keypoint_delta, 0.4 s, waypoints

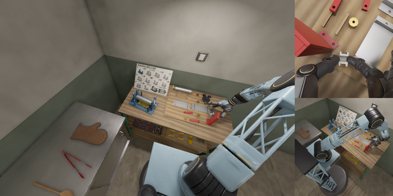R 662 849 479, -39 92 -6, -18 -1 98, 15, tips 0 -22 175, 30 116 165, 0 16 177, -30 116 165. Base. Head 17 52. Camera 1775, 1 79 62, 100 -1 0

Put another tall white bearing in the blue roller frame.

R502430512500500510502501480t500507498i500489508m500489496r500488508 E499500
